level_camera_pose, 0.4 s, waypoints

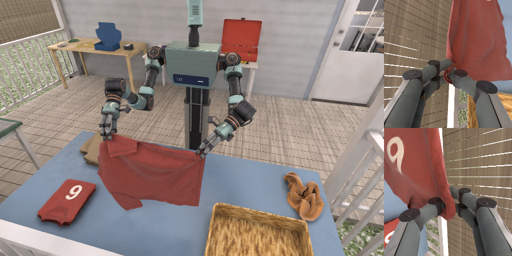R -335 530 652, -1 58 -81, -13 -81 -58, 0, tips 0 -6 146, 12 6 147, -12 5 147. L 42 532 565, -71 48 -51, 13 81 57, 0, tips 0 4 145, 12 -2 147, -12 -1 146. Base. Camera 1761, 1 59 81, 100 -1 0
R416632413499558419487419442000t500500500i500500500m500500500 L510633391429548449513581557000t500500500i500500500m500500500 B500500500

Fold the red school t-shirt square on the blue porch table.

R418644422500562421486422439000t500534475i500473484m500472483 L513644400430552451514578561000t500468478i500525484m500525485
